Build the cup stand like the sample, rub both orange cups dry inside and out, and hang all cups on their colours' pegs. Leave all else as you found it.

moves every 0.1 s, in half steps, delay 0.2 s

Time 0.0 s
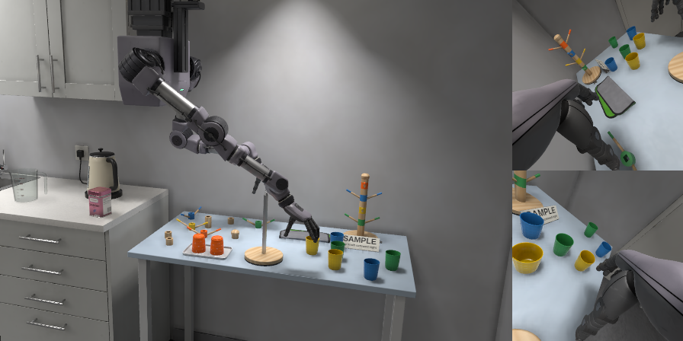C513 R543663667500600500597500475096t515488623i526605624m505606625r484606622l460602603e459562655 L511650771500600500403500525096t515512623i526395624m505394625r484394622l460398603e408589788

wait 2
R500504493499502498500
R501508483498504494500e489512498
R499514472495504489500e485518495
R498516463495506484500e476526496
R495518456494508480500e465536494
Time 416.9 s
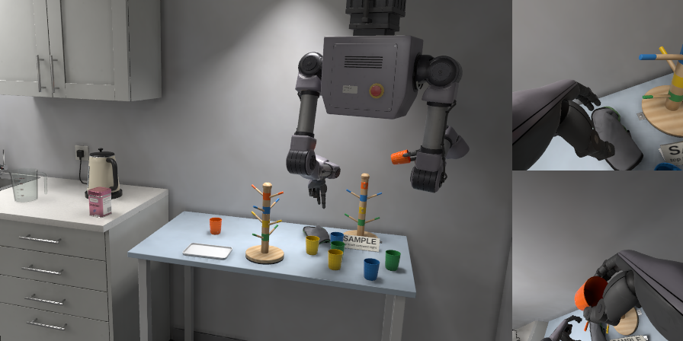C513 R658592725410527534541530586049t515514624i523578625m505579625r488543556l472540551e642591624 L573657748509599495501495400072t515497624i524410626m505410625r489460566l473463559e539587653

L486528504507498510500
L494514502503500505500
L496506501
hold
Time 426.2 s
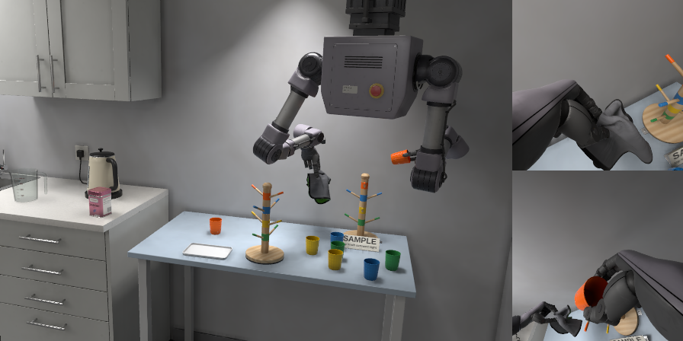C513 R658592726410527534541530586049t515514624i523578625m505579625r488543556l472540551e642591624 L569620764522595478469486406008t517473625i521448626m505452625r488457556l472460551e505579684

L500488507496504498500
hold
hold
hold
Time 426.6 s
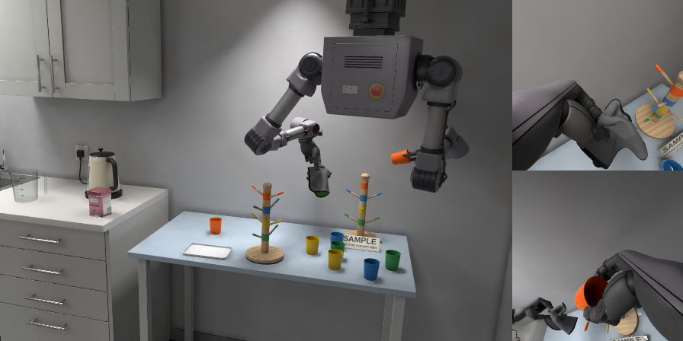C513 R658592725410527534541530586049t515514624i523578625m505579625r488543556l472540551e642591624 L569616765522594473464482408008t517473625i521449626m505453625r488457556l472460551e500575691

hold
B499503504
L500500500500502500500 B499510511
B498519520
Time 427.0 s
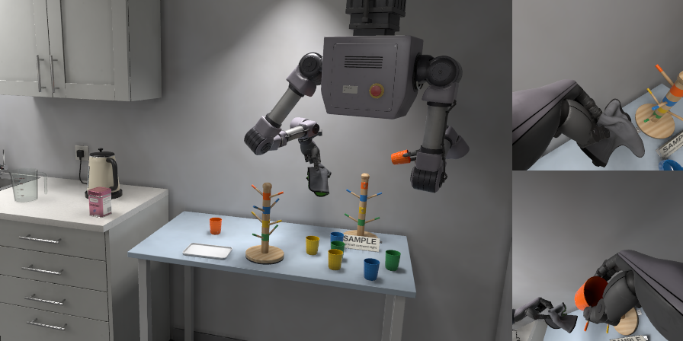C513 R657592726410527534541530586049t515514624i523578625m505579625r488543556l472540551e642591624 L569616765522594473464483408008t517473625i521449626m505453625r488457556l472460551e499575690

B496527530
B495534538
B494541546
B493547552
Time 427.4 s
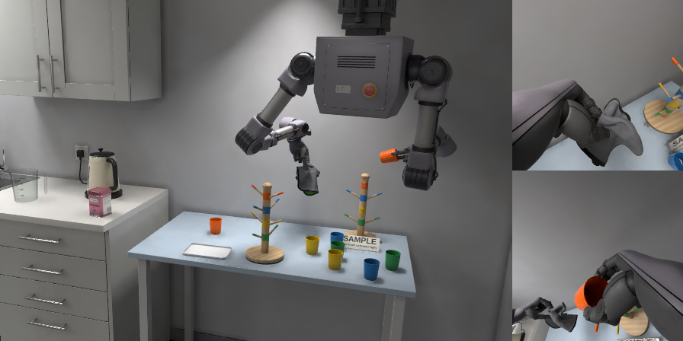C513 R641592735407527526534530589049t515514624i523578625m505579625r488543556l472540551e633591632 L549617767524594475471483406008t516473625i521449626m505452625r488457556l472460551e486574687

B491553560
B489558567
B488561570
Lt502473492 B488565574
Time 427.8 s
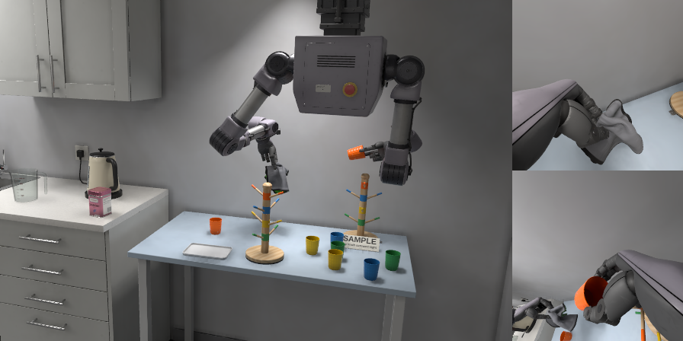C513 R598592751404527508516530594049t515514624i523578625m505579625r488543556l472540551e614591647 L502616765529594480490483402008t515473625i521449626m505452625r488457556l472460551e459574676

B487569579
B486573583
B486573583
L503502498i499514494 B486574584
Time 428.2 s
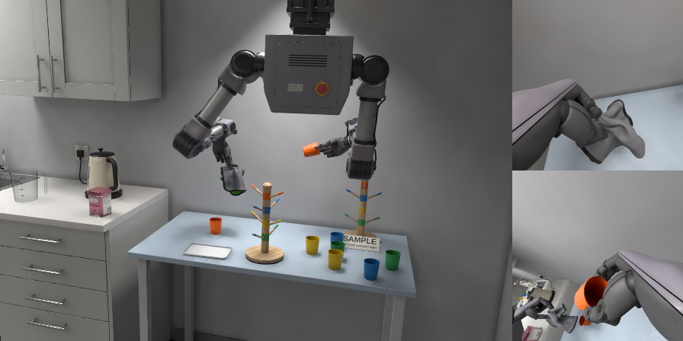C513 R551592758404527489497530595049t515514624i523578625m505579625r488543556l472540551e584591661 L454616753532594486509483402008t514473625i521449626m505451626r488457556l472460551e427574655

Lm500511494 B486573583
B486572582
B486571581
B487568578
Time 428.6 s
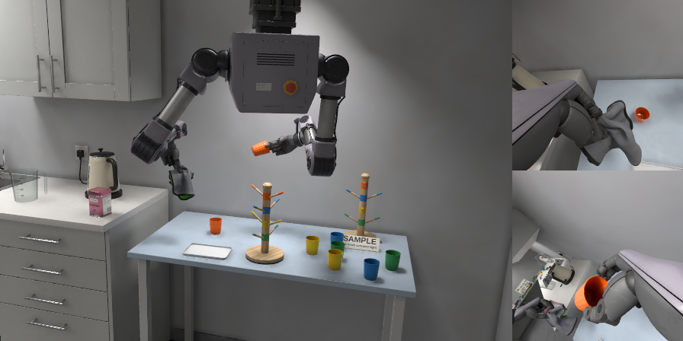C513 R495592755410527466474530592049t515514624i523578625m505579625r488543556l472540551e550591668 L402616727534594494532483407008t512472625i521449626m505450626r488457556l472460551e399574624

B488565574
B489560569
B490556564
B492549556
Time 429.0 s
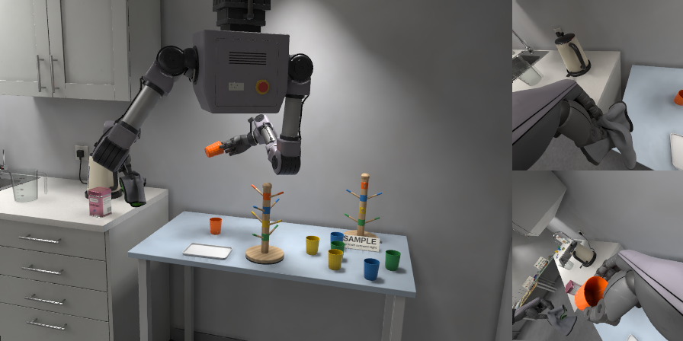C513 R446592740419527447455530584049t515514624i523578625m505579625r488543556l472540551e519591667 L361616692535594502552483416007t511472625i521449626m505450626r488457556l472460551e380574592

B494543548
B495537542
B496530534
B497522525
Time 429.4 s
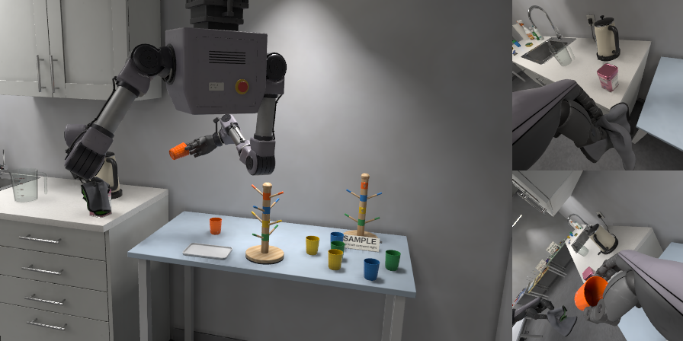C513 R414592724428527436443530577049t515514624i523578625m505579625r488543556l472540551e498591663 L338616664534594507564483425007t510472625i521450626m505450626r488457556l472460551e372574568

B498514516
B499507508
Lt507474492
hold
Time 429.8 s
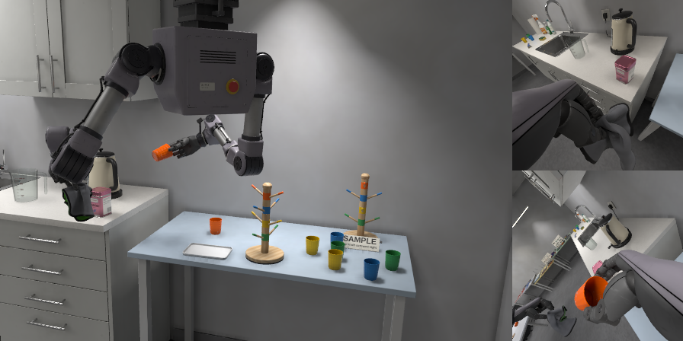C513 R404592717431527432439530573049t515514624i523578625m505579625r488543556l472540551e490591660 L331617653534594509568483428007t510472625i521450625m505450626r488457556l472460551e370574559

hold
hold
hold
hold
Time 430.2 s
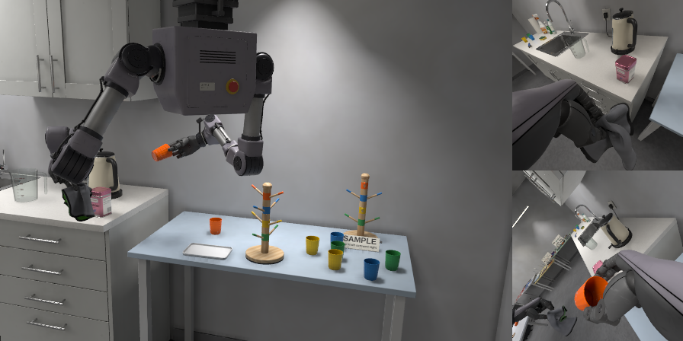C513 R404592717431527432439530573049t515514624i523578625m505579625r488543556l472540551e490591661 L331617654534594509568483428007t510472625i521450625m505450626r488457556l472460551e370575559

R506490506491500501500 L501480509506512498500
R511480514481500500500 L505456518514524496500
R513468520473500499500 L509436525520534494500
R511460521467500497500 L519426529523542492500
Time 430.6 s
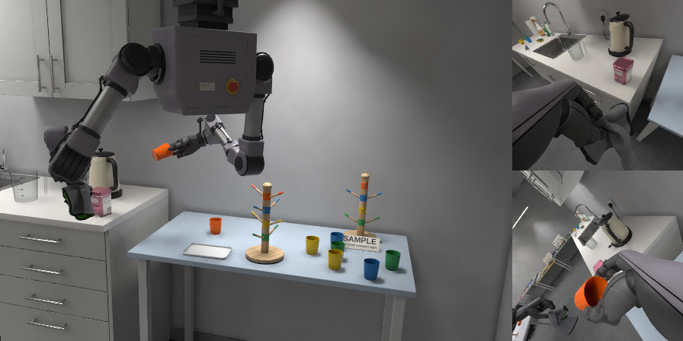C513 R405590718431522431439534571049t515514624i523578625m505579625r488543556l472540551e493591664 L332612655535593510561485422007t511472625i521450626m505450626r488457556l472460551e365571557

R507452522463500498500 L528418532528546489500
R500448522462500496500 L533414536532546486500m500512493
R490444518462498496500 L537416538533546485500
R484440515462498493500 L540418539538546485500
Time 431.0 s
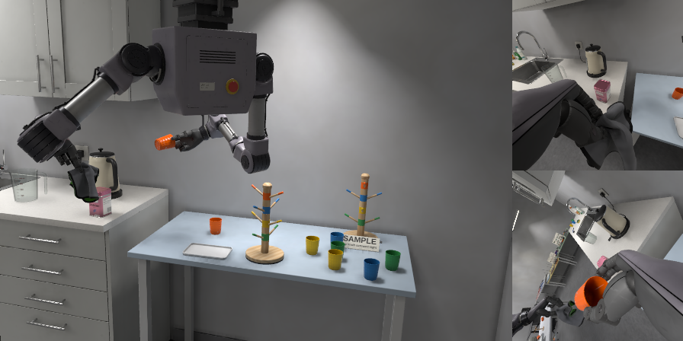C513 R407580722432506427440552561049t515514624i523578625m505579625r488543556l472540551e497590675 L337596662545588514534498406007t513472625i521449626m505450626r488457556l472460551e348554553

R477440515463498491500 L538424540542542484500
R469440511462498489500 L533430540545536485500
R462440508464498488500 L530438542547532488500i499515494
R456440505464498485500 L526442543551530491500
